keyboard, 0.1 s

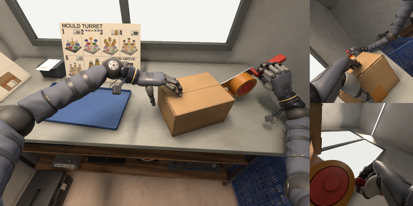R 448 354 537, -29 4 95, -34 -94 -6, 17, tips 11 26 125, 21 56 124, 5 59 125, -13 61 122, -28 62 109. L 44 392 407, 49 87 -5, -87 49 -1, 96, tips 15 11 123, 21 -100 125, 4 -104 126, -13 -105 121, -28 -103 103. Base. Head 4 46. Camera 1291, 0 72 70, 100 0 0

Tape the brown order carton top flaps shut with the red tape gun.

R> x15 L> x13 middle -1 0 -1
